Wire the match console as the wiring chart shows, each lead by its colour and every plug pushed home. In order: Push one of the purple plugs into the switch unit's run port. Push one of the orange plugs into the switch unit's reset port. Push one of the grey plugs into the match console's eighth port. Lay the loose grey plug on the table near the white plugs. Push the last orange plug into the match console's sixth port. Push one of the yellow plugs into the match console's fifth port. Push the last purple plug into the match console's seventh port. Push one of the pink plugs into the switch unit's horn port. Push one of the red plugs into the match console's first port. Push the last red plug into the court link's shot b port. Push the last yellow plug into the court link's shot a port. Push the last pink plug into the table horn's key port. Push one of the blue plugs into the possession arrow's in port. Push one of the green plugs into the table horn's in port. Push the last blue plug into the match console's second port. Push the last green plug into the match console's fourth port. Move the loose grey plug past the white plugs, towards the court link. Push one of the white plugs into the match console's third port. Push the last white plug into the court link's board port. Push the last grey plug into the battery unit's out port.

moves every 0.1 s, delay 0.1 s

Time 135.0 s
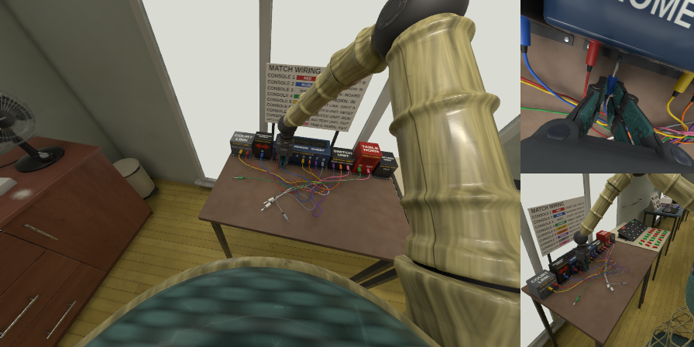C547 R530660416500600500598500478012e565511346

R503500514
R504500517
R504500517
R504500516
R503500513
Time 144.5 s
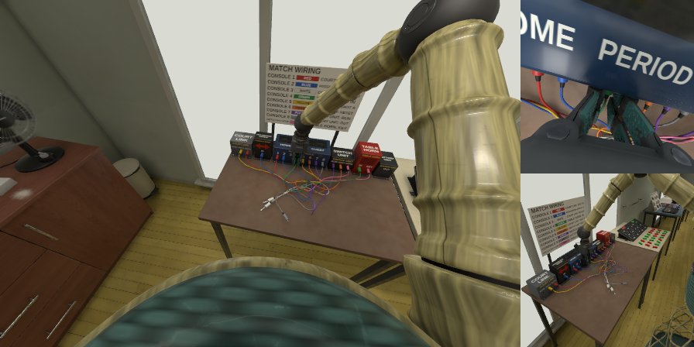C547 R549660420500600500598500478012e577512345

hold
R499499498500500500514
R499499498500500500511
hold
hold
R500494500
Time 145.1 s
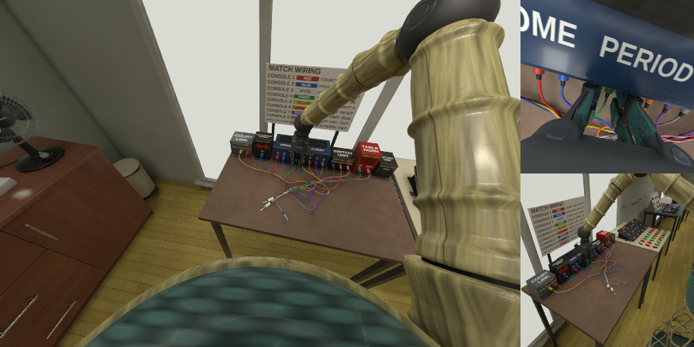C547 R549660419500600500598500478023e577512345

R499482499500499500500e508490493
R498475494500491500500e512485489
R496479485500477500500
R493487478499466501500
R492491475499462501500
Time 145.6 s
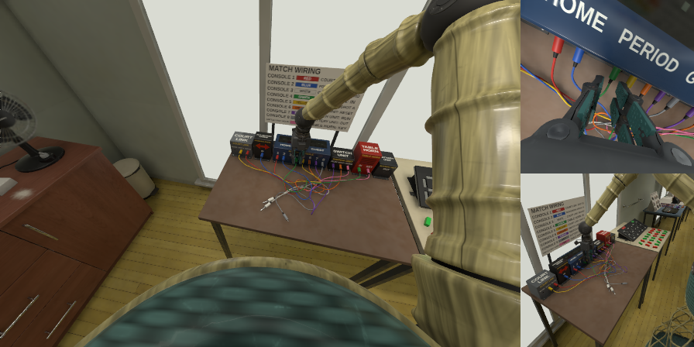C547 R547650413500600500600500509023e584506340

R492492473500459500540
R492493473500459500540e523496490
R490492473499459500540e525499490
R492493473499459500529e524499491
R492494473499459501500e523500491
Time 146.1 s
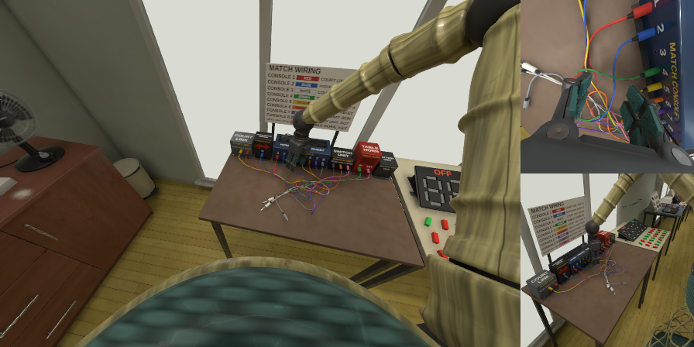C547 R542646398500600500564500577064e596503334

R491494473499459501500e522501492
R491496474500460500500e520503493
R492498474500460500500
R492501473499459500500
R491503473499459501500
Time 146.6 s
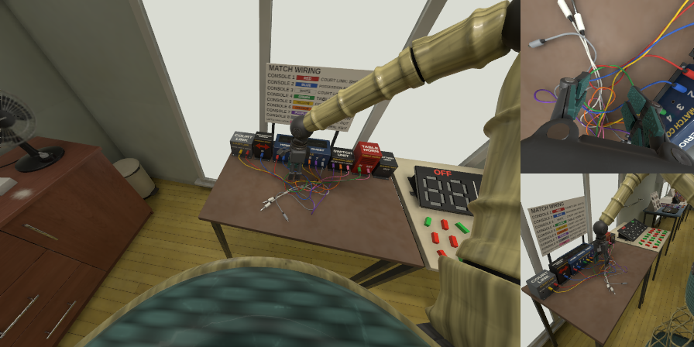C547 R538645384500600500491500600064e605504330

R491505473499459501500e516510499
R492505473500459500500e514511500
R492506473500459500500e511510500
R491507473499460500500e509509501
R491507473499459500500e507509502
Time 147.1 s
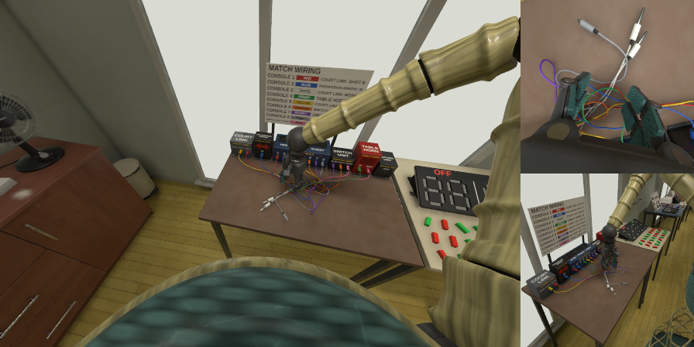C547 R533648369500600500423500564064e612509330

R491507473499459501500e506507502
R492508473499459501500e504508503
R492507473500459500500e502509504
R491506474500460500500e501507504
R492506475499462500500e499506504
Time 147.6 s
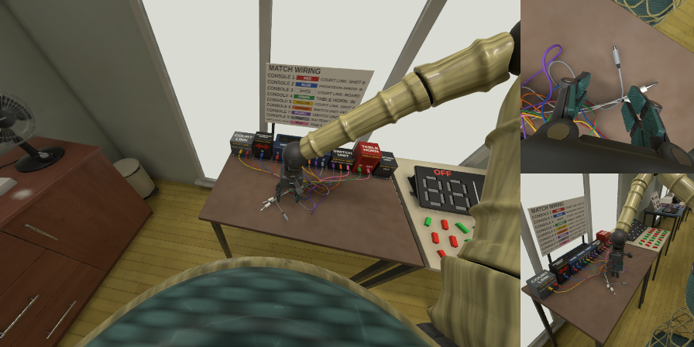C547 R528652354500600501400500490064e613513332

R493506478499467500500e498505504
R495505484500476501500
R496503489500485501500
R498501495499493500500
hold
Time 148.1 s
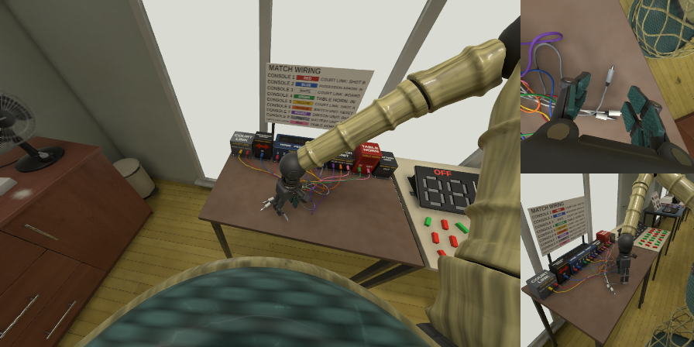C547 R526654347500600500412500452064e612514333

hold
hold
R500512500500501500460
R500525500501502500460e493516513
R499529500500501500461e493520515
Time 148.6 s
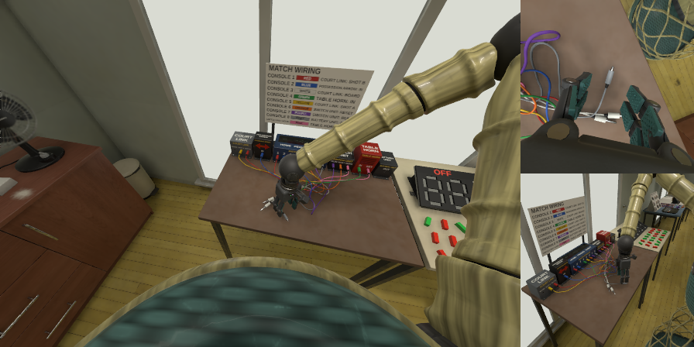C547 R526659347500600500412500453040e611517336

R500526500e493517513
R500518500e495512509
R499511499e497508505
R500507500
R500504500
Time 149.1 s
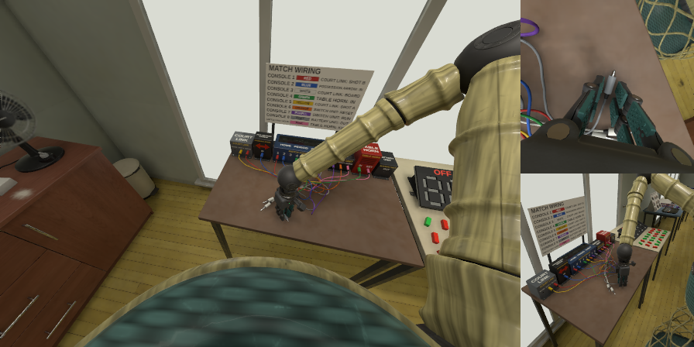C547 R526668347500600500412500453022e608523340

R500503500501501500490
R500503500500501500490
R500503501499500500490
R501502501500500499488
hold
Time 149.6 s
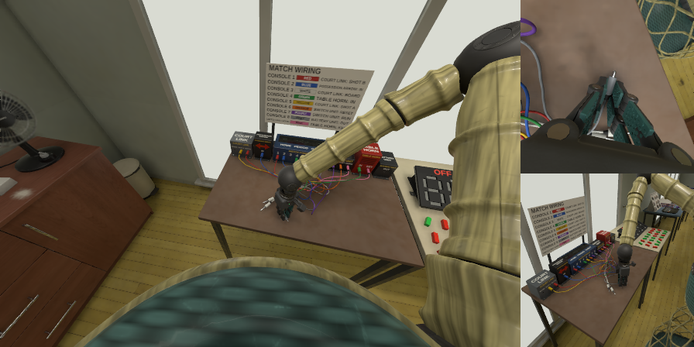C547 R526669347500600500411500454011e608523341

hold
hold
hold
R498489504
R495476509500503500500e503486492
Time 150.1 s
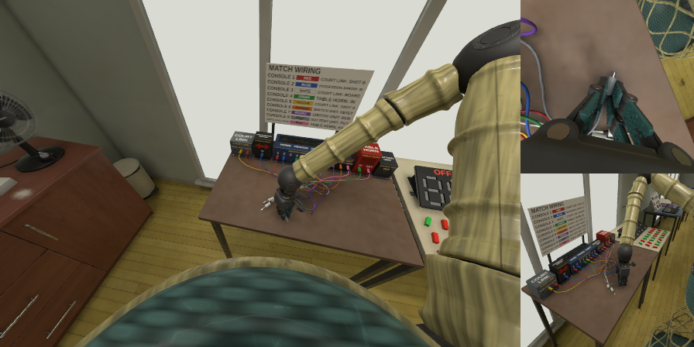C547 R526667347500600500411500454010e607522340

R488471512500515500500e499484493
R482474513500528500500e490486497
R477480515500536500500e483488501
R476485515500538500500e479490503
R477492516500538500500e476493506
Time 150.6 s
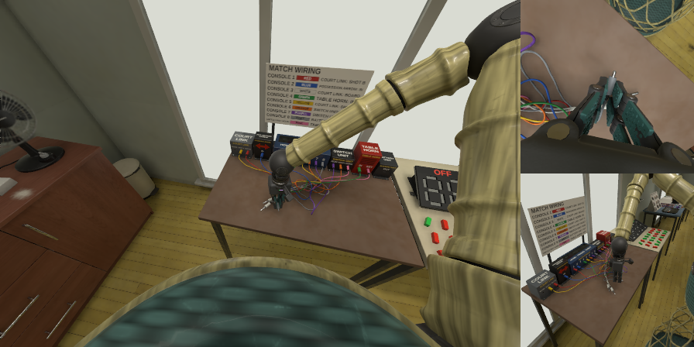C547 R516655355500600500400500504010e602515339

R476496517500539500500e473495508
R475500519500539500500e470497509
R475502520501538500500e469498509
R475502519501538500500e468498508
R475502519501539500500e467497507
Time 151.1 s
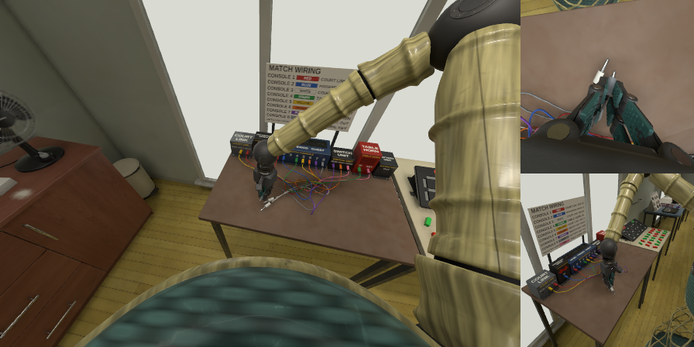C547 R503655365500600500428500570010e586513343

R475503519501539500500e466497506
R475503519501538500500e466498505
R476506519500537500500
R478511517500534500500
R480516515501530500500
